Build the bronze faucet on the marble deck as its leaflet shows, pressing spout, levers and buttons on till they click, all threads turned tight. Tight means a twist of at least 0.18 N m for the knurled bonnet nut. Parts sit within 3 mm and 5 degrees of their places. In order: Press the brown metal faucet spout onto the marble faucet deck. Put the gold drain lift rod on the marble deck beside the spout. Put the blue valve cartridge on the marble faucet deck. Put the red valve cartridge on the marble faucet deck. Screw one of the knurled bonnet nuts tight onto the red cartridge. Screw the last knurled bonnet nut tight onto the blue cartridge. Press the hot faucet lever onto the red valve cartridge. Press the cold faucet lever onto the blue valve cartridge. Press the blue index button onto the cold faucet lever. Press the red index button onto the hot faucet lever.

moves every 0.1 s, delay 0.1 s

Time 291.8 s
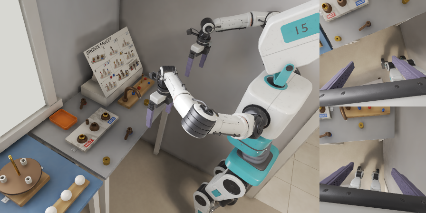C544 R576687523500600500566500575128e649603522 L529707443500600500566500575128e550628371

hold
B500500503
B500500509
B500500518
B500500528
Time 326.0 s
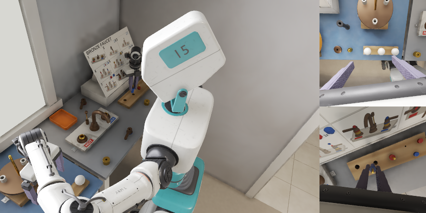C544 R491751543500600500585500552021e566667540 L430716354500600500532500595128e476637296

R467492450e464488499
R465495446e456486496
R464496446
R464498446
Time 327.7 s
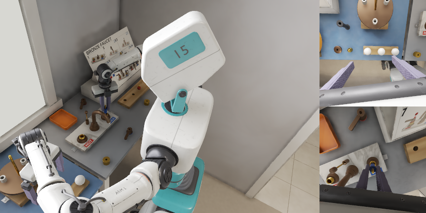C544 R458749491500600500585500552021e520660527 L430716354500600500532500595128e476637296

R500512500
R500513501
R500513501
R500511500
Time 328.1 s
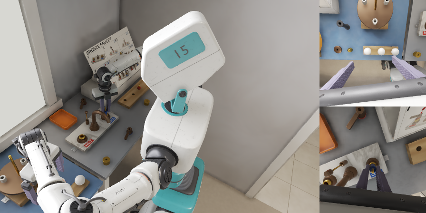C544 R458754491500600500585500552021e519662527 L430716354500600500532500595128e476637296

R500509500
hold
hold
hold
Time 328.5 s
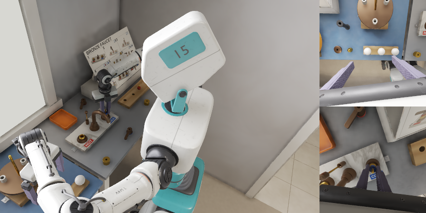C544 R458757491500600500585500552021e518664527 L430716354500600500532500595128e476637296

R500502500500499500523
hold
R500502500500500500500
hold
hold
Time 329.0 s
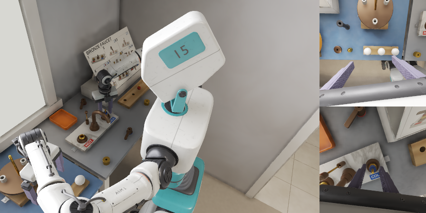C544 R458758491500600500585500553044e518664527 L430716354500600500532500595128e476637296

hold
R500495500
R500488500
R502477503
R505466508
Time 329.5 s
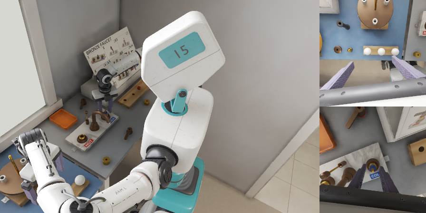C544 R458756491500600500585500553044e519663527 L430716354500600500532500595128e476637296

R512462520
R523468535e535487515
R530480546
R533491551
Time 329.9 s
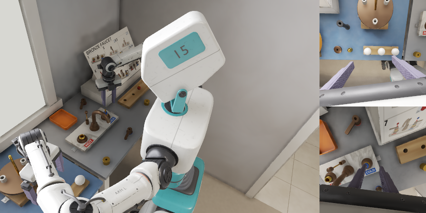C544 R465740502499600500585500553044e535657534 L430716354500600500532500595128e476637296

R534500552
R534505552
R534508553
R534511553
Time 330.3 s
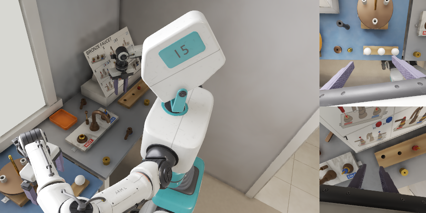C544 R479740525499600500585501553044e555663540 L430716354500600500532500595128e476637296

R533514552
R533515552
R532515549
R530515546
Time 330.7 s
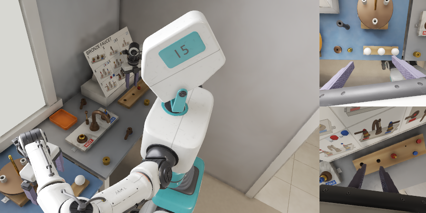C544 R492745545500600500585500553044e566667540 L430716354500600500532500595128e476637296

R524513538
R516509526
R508504514
R503501505
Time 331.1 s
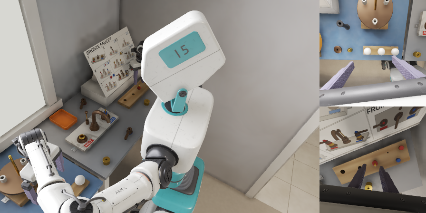C544 R502751563500600500585500553044e573670539 L430716354500600500532500595128e476637296

hold
hold
hold
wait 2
R499500499
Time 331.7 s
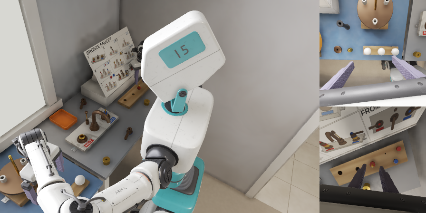C544 R503751563500600500585500553044e573670539 L430716354500600500532500595128e476637296

hold
hold
hold
R500506500
R500514500
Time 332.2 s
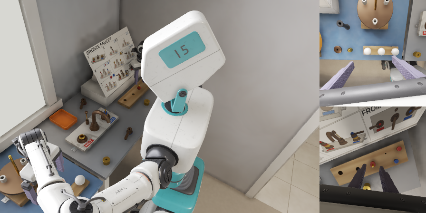C544 R502751563500600500585500553044e572670539 L430716354500600500532500595128e476637296

R500521500e494498501 Le500501500
R500524500
R500520501
R501516500
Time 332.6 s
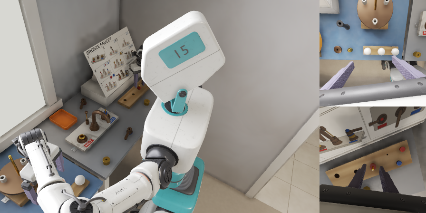C544 R502759563500600500585500553044e570669540 L430716354500600500532500595128e476637296

R500508500
R500503500
hold
hold
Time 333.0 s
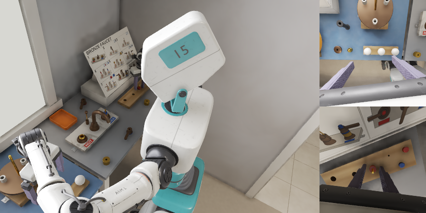C544 R503764563500600500585500553044e569670540 L430716354500600500532500595128e476637296

R500500500500500500460
R500500500500500500460
R500500500500500500460
hold
R500500500500500500472
hold
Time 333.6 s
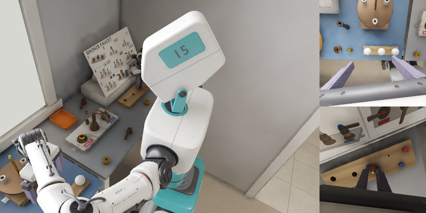C544 R503764563500600500585500553021e569670540 L430716354500600500532500595128e476637296

R500498500
R500492500
R499483500
R499474499
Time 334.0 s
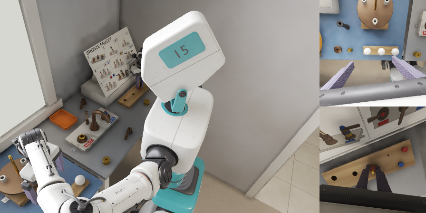C544 R502760563500600500585500553021e570670540 L430716354500600500532500595128e476637296

R498468496
R491463485
R483460472
R477461462
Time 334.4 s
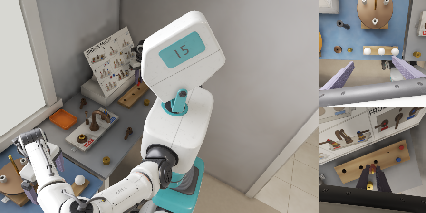C544 R499744557500600501585500553021e572668539 L430716354500600500532500595128e476637296

R473464457
R471467454e476483501
R471470452
R471472451
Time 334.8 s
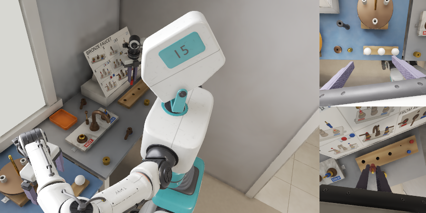C544 R488731539500600501585499553021e565664540 L430716354500600500532500595128e476637296

R470474450
R469476450
R468478449e460478490
R468480448e458477486
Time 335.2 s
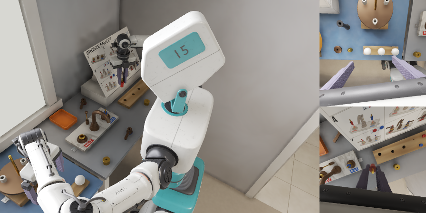C544 R476720517500600501585499553021e550656538 L430716354500600500532500595128e476637296

R468482448e457480483
R467486447e455484479
R467489447e455486475
R467493447e457488472
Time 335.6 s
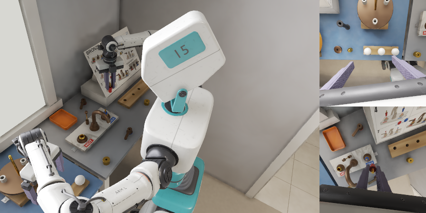C544 R460712491501600501585499553021e525645527 L430716354500600500532500595128e476637296

R467497446e457491468
R467504446e458496465
R467511447e459502463
R469521450e463508464
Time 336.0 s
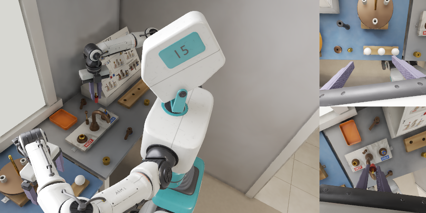C544 R446714467501600501585499553021e507643511 L430716354500600500532500595128e476637296

R471530454
R476541462
R481550471
R487555482
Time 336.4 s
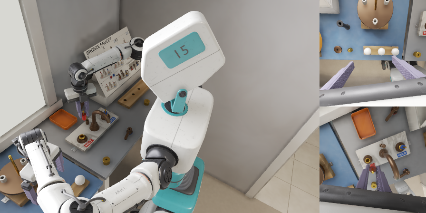C544 R437727451501600501585499553021e496649498 L430716354500600500532500595128e476637296

R492553490
R496540497
R499525500
R500511501
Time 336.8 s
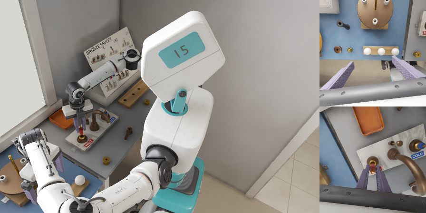C544 R434748446500600500585500553021e490661493 L430716354500600500532500595128e476637296

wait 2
R500500500
hold
R500503500
R500507500
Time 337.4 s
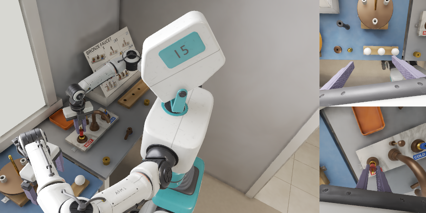C544 R434749446500600500585500553021e490662493 L430716354500600500532500595128e476637296

R500510500
R500512500
R500513500
R500513500
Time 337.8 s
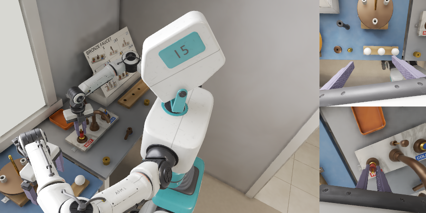C544 R434754447500600500585500553021e490664492 L430716354500600500532500595128e476637296

R500511500e499503498
R500508500e499501498
R500504500
hold
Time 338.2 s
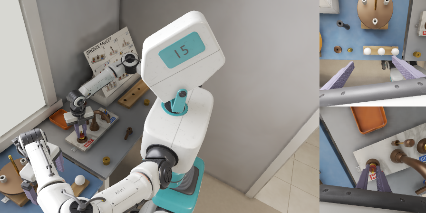C544 R434758446500600500585500553021e489666492 L430716354500600500532500595128e476637296

hold
R500502500500500500537
hold
hold
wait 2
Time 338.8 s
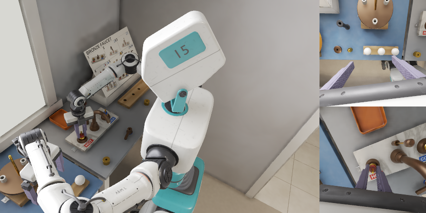C544 R434758446500600500585500553034e489666492 L430716354500600500532500595128e476637296

hold
hold
R500499500
R501496500
R502490499500499500500
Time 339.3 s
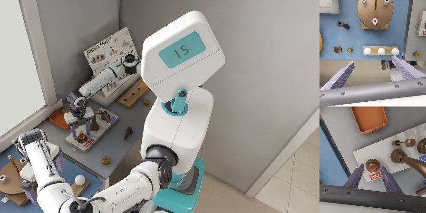C544 R434758446500600500585500553058e489666492 L430716354500600500532500595128e476637296

R508484493500496500500
R518481484500492500500
R530485475500488500500
R539495469500484499500
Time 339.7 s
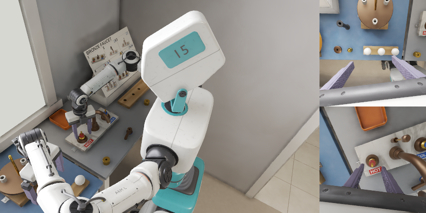C544 R440751442499600500580500560058e490660493 L430716354500600500532500595128e476637296

R543504465500482499500
R544511463500482499500
R542514465499483499500e494499485
R538515469499484499500e494501485
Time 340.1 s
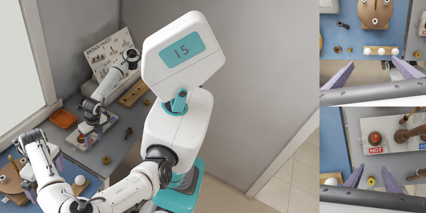C544 R459753427500600500562500579058e489659489 L430716354500600500532500595128e476637296

R530513476500488500500e494505486
R520509484500492500500e496505491
R510505492e498503495
R504502497500498499500
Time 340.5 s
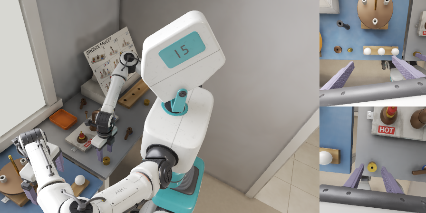C544 R470758418499600500549500587058e487660485 L430716354500600500532500595128e476637296

R501501499
hold
hold
R500505500
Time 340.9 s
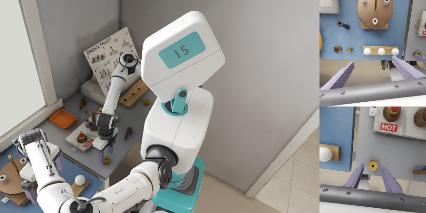C544 R471759418500600500547499588058e487661484 L430716354500600500532500595128e476637296

R500511500
R500518500
R500522501
R500520500
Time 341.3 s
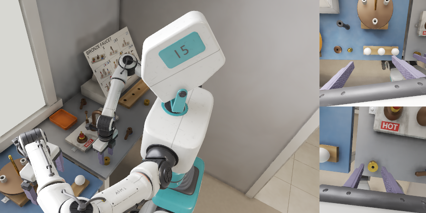C544 R471765418500600501547499588058e486665483 L430716354500600500532500595128e476637296

R500514500
R500507500499500501500
hold
hold
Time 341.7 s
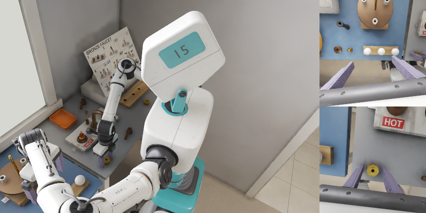C544 R471770418500600500547500588058e486668483 L430716354500600500532500595128e476637296

hold
R500500500500500500460
R500500500500500500460
R500500500500500500460
hold
R500500500500500500460
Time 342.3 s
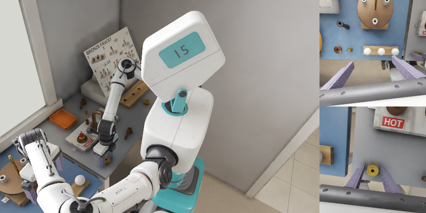C544 R471770418500600500547501588036e486668483 L430716354500600500532500595128e476637296

R500500500500500500490
R500499500500500500490
R499493501500500500490
R496486503500498500500
R487477510500493500500
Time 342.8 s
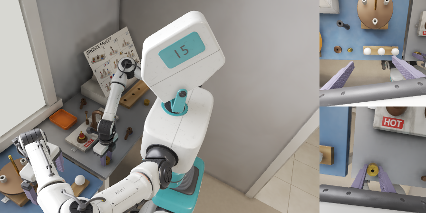C544 R471768418500600500547501588036e486667483 L430716354500600500532500595128e476637296

R477471519500487499500
R467468528500482499500
R460467533501478500500
R456469535501476500500
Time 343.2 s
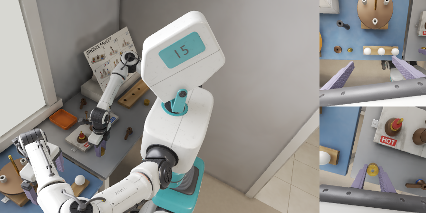C544 R459755427500600499526501596036e490660492 L430716354500600500532500595128e476637296

R455472536500475500500
R458480535500476501500
R462488532501479501500
R474499521501485501500
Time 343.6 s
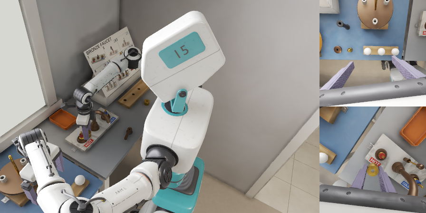C544 R440744442501600499491501600036e491661495 L430716354500600500532500595128e476637296

R486507511501492501500
R494507504501496501500
hold
hold
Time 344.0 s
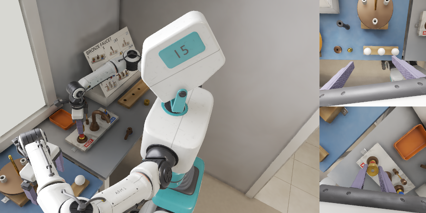C544 R434746447500600500480500598036e490663494 L430716354500600500532500595128e476637296

hold
hold
R501504500e500497499
R501508500e499502499
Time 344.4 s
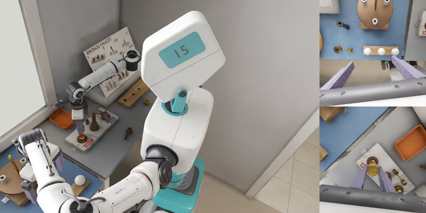C544 R434746447500600500480500598036e490663494 L430716354500600500532500595128e476637296

R500511499e499505499
R500513500
R500513500
R500514500
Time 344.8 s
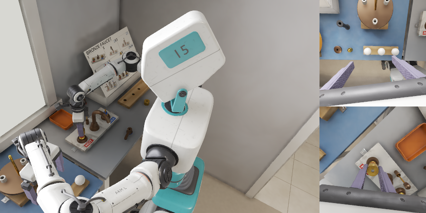C544 R434752447500600501480499598036e490665493 L430716354500600500532500595128e476637296

R500514500
R500514500
R500511500
R500509500
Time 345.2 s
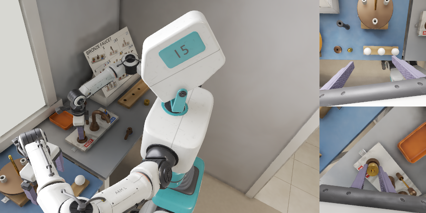C544 R434757447500600500480500598036e489667493 L430716354500600500532500595128e476637296

hold
R500502500
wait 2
R500503500500521500500
R500503500500543500500
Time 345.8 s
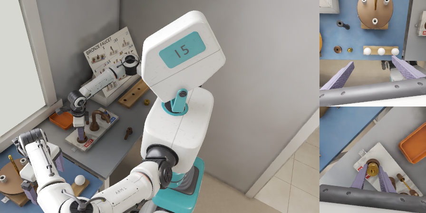C544 R434758446500600500483500599036e489669492 L430716354500600500532500595128e476637296

R500503500500551500500
R500503500500551500500
R500503500500551500500e500494498
R500503500500552500500
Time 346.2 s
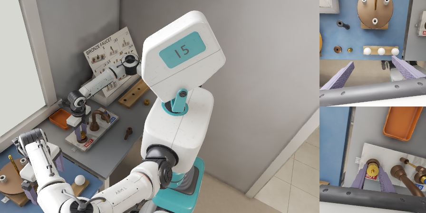C544 R434758446500600500555500584036e489667492 L430716354500600500532500595128e476637296

R500503500500552500500
R500503500500552500500
R500503500500552500500
R500503500500551500500
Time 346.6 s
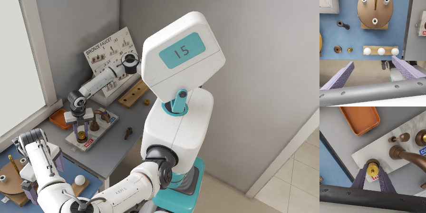C544 R434758446500600500598500521036e489665491 L430716354500600500532500595128e476637296

R500503500500551500500
R500503500500552500500
R500503500500552500500e499493496
R500503500500552500500
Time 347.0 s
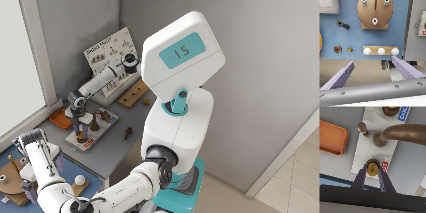C544 R434758446500600500585500448036e489663490 L430716354500600500532500595128e476637296

R500503500500551500500
R500503500500551500500
R500503500500552500500
R500503500500552500500
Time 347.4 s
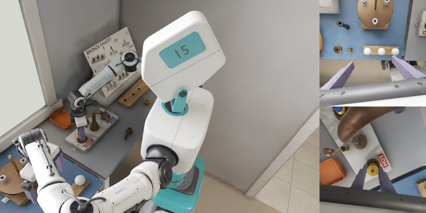C544 R434758446500600500525500403036e489661489 L430716354500600500532500595128e476637296

R500503500500552500500
R500503500500551500500
R500503500500551500500e498492492
R500503500500552500500
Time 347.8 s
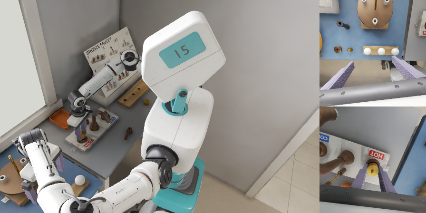C544 R434758446500600500451500413036e488658487 L430716354500600500532500595128e476637296

R500503500500552500500
R500503500500551500500e499501499
R500503500500551500500
R500503500500548500500
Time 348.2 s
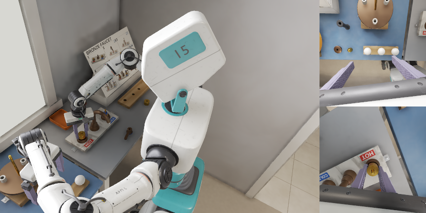C544 R434759446500600500407500462036e488656486 L430716354500600500532500595128e476637296

R500503500500531500500
hold
hold
hold
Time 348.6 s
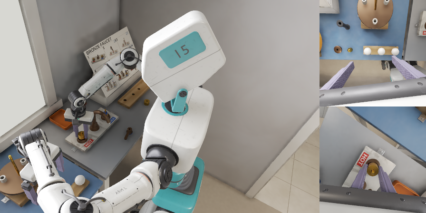C544 R434759446500600500400500508036e488655485 L430716354500600500532500595128e476637296

R500503500500501500510
hold
hold
hold
hold
